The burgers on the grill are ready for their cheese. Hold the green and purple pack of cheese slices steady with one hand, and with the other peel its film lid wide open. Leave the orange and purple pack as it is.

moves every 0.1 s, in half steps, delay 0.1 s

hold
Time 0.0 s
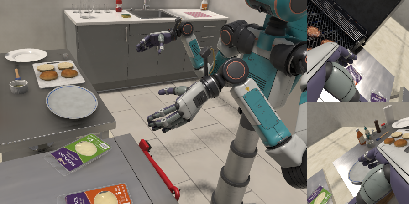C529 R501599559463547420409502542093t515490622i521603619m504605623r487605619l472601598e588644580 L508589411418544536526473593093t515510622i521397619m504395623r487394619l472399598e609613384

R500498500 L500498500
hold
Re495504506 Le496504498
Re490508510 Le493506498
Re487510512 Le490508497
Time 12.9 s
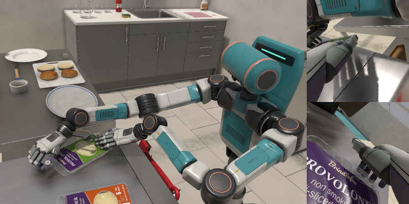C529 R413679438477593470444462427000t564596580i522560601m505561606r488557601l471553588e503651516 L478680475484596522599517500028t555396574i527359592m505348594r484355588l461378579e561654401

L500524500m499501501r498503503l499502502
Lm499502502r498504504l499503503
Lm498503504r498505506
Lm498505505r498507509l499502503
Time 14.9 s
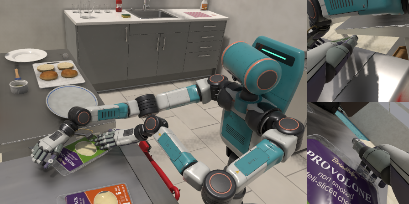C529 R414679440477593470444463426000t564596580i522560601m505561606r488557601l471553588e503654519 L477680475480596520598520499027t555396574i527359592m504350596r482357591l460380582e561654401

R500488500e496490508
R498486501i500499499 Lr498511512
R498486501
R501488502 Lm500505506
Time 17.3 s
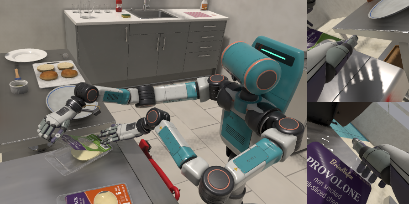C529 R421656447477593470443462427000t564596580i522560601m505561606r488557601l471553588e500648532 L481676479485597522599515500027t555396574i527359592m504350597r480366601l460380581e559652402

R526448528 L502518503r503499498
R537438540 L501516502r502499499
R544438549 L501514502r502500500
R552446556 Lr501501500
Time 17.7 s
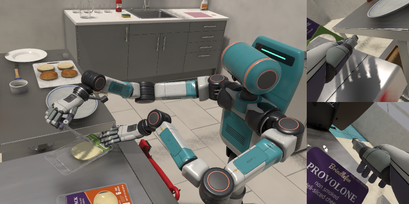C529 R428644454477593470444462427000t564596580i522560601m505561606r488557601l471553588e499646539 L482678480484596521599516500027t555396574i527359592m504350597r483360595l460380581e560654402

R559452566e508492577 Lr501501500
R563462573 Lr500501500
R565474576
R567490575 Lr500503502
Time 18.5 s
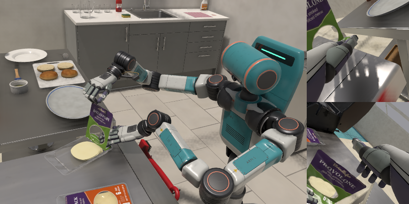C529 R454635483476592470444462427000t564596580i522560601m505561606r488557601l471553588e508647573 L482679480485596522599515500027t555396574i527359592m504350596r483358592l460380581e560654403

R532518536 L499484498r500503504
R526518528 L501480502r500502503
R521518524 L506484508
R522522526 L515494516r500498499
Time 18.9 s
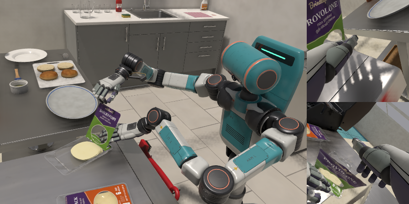C529 R462640491477593470444462427000t564596580i522560601m505561606r488557601l471553588e517647587 L482676481486597522599514500027t555396574i527359592m504350596r482361595l460380581e559651403

R524528529 L523498528r500498498
R530536533 L532502536r500498498
R531542534 L533506538r500499498
R530548533 L531508534r500499498
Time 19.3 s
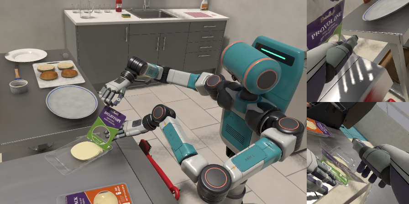C529 R468648498477593470444462427000t564596580i522560601m505561606r488557601l471553588e526643598 L488676488486597522599514500027t555396574i527359592m504350596r482359593l460380581e558653405

R527550530 L524506529
R520542523 L518506521e495500506
R514528515 L511504512
R508516507 L505502504
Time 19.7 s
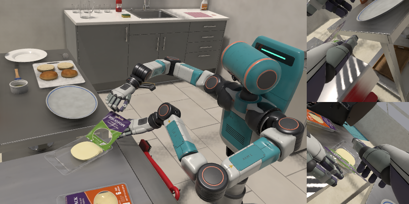C529 R472657503477593470444462426000t564596580i522560601m505561606r488557601l471553588e535635607 L492678492486597522599514500027t555396574i527359592m504350596r482358592l460380581e557654407

L501498502
hold
R500500500 L500498500
hold
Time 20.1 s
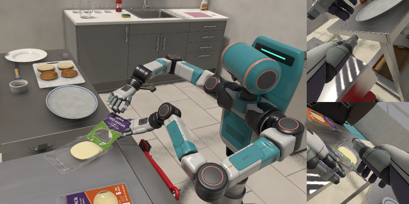C529 R473657504477593470444462426000t564596580i522560601m505562606r488557601l471553588e536634607 L493678493486597522599514500027t555396574i527359592m504350596r482358592l460380581e557654407

R497490500i500504501m500504503r500503502l499503502 L513498498
R494474499m500505503 L536496495
R486456505i500506503m500508504r500507503l499505503 L553496490
R474444522m500505502 L557496490
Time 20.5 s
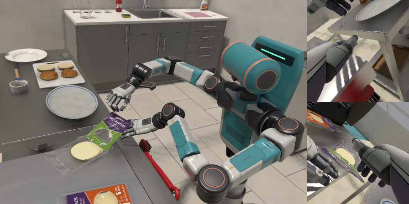C529 R471652504477593470444463426000t564596580i522564602m505566609r488561603l470556590e534636606 L499677491486597522599515500027t555396574i527359592m504350596r482358592l460380581e559655405

R464440532i500506503m500506503r500507503l499505503 L557494490
R462440536 L556488485
R462440536i501509503m500509503r499509504l499507503e488500491 L558484481
R463440538i501516504m500517505r499516505l498513503e481502484 L558482481
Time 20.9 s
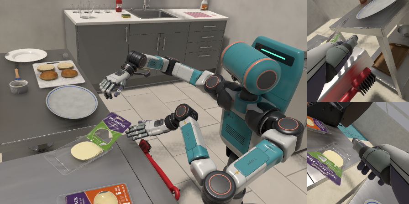C529 R463639512477593470444462426000t564596580i522571606m505573612r488568607l469562593e532636604 L512675488486596522599515500027t555396574i527359592m504350596r482358592l460380581e563655399

R473454528i501516504m500518504r499517504l498512503 L557482480e517488472
R487480512i501513502m500514502r499513502l499511502 L557484480
L557482480
Rr500503500l500503500 L558484481
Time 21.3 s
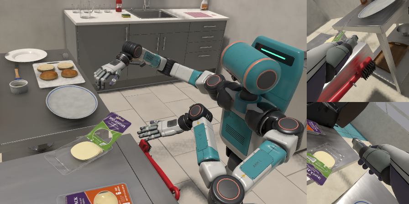C529 R459633515477593470444463426000t564596580i523588609m505592616r486586611l468575596e530636602 L524671483486596522599515500027t555396574i527359592m504350596r482358592l460380581e566653394

L544486485
L521492492
hold
hold
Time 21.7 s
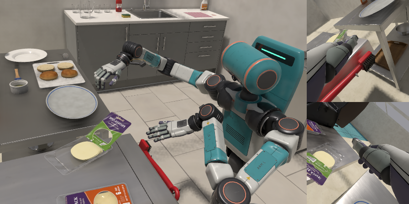C529 R459633515477593470444463426000t564596580i524589609m505592616r487587611l468576596e530636602 L530669481486597522599515500027t555396574i527359592m504350596r482358592l460380581e568653391

hold
hold
hold
R503498500
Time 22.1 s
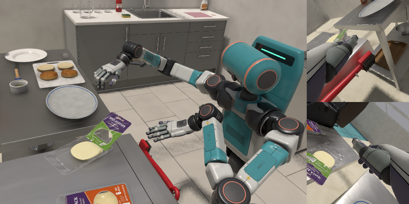C529 R459633515477593470444463426000t564596580i524589609m505592616r487587611l468576596e530636602 L530669481486597522599514500027t555396574i527359592m504350596r482358592l460380581e568653391

R503496500
hold
hold
R500500500
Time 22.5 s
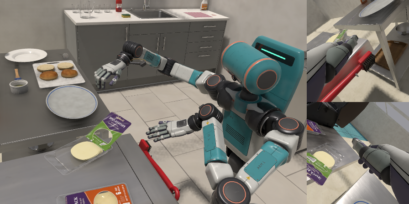C529 R459633515477593470444463426000t564596580i524589609m505592616r487587611l468576596e530636602 L530669481486597522599514500027t555396574i527359592m504350596r482358592l460380581e568653391

hold
hold
hold
hold
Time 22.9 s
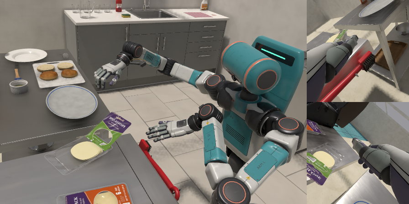C529 R459633515477593470444463426000t564596580i524589609m505592616r487587611l468576596e530636602 L530669481486597522599514500027t555396574i527359592m504350596r482358592l460380581e568653391

hold
hold
hold
hold
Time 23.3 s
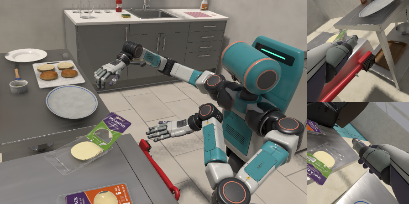C529 R459633515477593470444463426000t564596580i524589609m505592616r487587611l468576596e530636602 L530669481486597522599514500027t555396574i527359592m504350596r482358592l460380581e568653391

hold
hold
hold
hold
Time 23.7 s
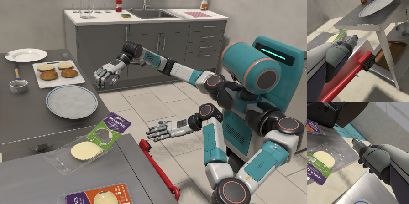C529 R459633515477593470444463426000t564596580i524589609m505592616r487587611l468576596e530636602 L530669481486597522599514500027t555396574i527359592m504350596r482358592l460380581e568653391

done
